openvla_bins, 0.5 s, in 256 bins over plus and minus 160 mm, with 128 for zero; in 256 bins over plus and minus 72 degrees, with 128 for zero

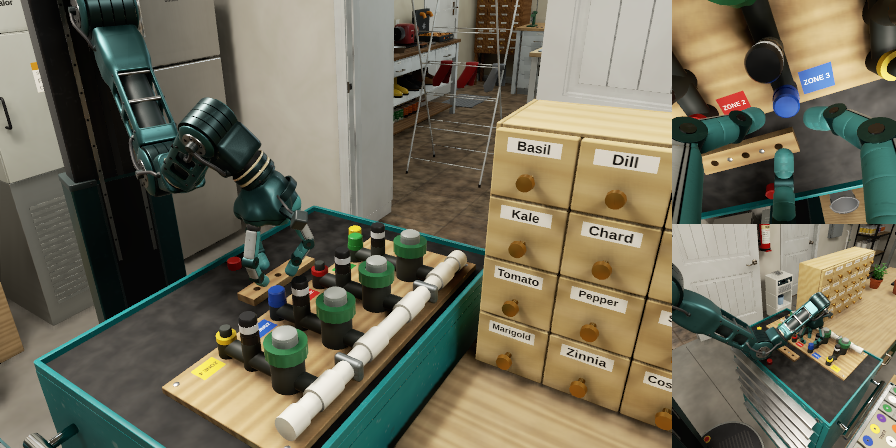R -100 71 852, 2 90 44, -99 6 -8, 39, tips 0 -27 151, 24 14 151, -24 14 152. Base. Camera 504, -4 -90 -42

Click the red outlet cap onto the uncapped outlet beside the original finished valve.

85 99 200 128 155 140 73 128 128 128 128 127 129 129 128 129 128 128 128
